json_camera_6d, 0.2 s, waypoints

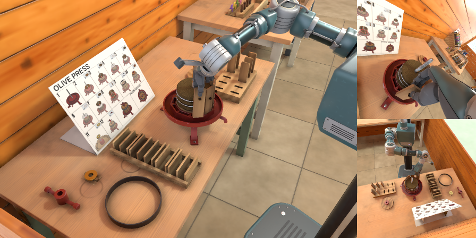R 74 -100 1030, -1 75 66, -13 -66 74, 6, tips 15 36 125, 24 57 125, 7 57 126, -10 43 55, -22 42 51. Base. Camera 838, 1 -75 -67
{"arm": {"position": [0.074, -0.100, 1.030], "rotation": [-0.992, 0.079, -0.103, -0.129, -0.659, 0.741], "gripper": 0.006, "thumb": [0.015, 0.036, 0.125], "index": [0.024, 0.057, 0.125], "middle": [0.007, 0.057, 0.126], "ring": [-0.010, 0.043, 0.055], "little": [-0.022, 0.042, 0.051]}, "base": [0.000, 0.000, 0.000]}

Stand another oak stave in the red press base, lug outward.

{"arm": {"position": [0.073, -0.106, 1.039], "rotation": [-0.993, 0.080, -0.089, -0.120, -0.664, 0.738], "gripper": 0.000, "thumb": [0.015, 0.051, 0.120], "index": [0.022, 0.050, 0.123], "middle": [0.006, 0.049, 0.122], "ring": [-0.010, 0.043, 0.055], "little": [-0.021, 0.042, 0.051]}, "base": [0.000, 0.000, 0.000]}
